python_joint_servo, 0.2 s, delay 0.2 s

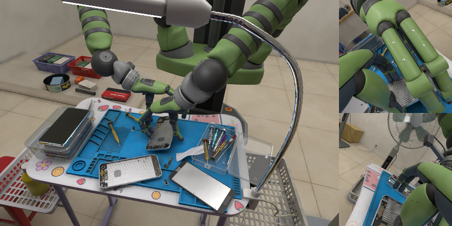R joints 22 45 26 102 32 44 -119, 585 -66 40, -1 39 -92, -5 92 39, 105, tips 16 -23 142, 24 97 144, 6 97 143. L joints -11 54 9 84 15 37 -84, 650 -56 21, 0 -1 -100, -5 100 -1, 80, tips 15 10 144, 23 -84 144, 6 -86 144. Torso joints 282. Camera 1110 80 477, -76 -20 -61, -28 96 3
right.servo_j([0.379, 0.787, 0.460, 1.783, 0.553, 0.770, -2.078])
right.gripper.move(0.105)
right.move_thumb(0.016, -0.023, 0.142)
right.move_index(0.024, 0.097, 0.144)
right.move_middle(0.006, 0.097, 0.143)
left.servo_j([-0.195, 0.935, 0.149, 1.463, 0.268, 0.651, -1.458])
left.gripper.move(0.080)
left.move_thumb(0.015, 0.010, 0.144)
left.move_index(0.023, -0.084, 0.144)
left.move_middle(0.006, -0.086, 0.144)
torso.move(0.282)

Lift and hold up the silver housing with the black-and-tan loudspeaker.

right.servo_j([0.394, 0.725, 0.478, 1.789, 0.565, 0.811, -2.043])
right.gripper.move(0.107)
right.move_thumb(0.016, -0.020, 0.142)
right.move_index(0.024, 0.095, 0.144)
right.move_middle(0.006, 0.094, 0.144)
left.servo_j([-0.199, 0.934, 0.145, 1.463, 0.266, 0.651, -1.454])
left.gripper.move(0.065)
left.move_thumb(0.015, 0.006, 0.145)
left.move_index(0.023, -0.081, 0.144)
left.move_middle(0.006, -0.084, 0.144)
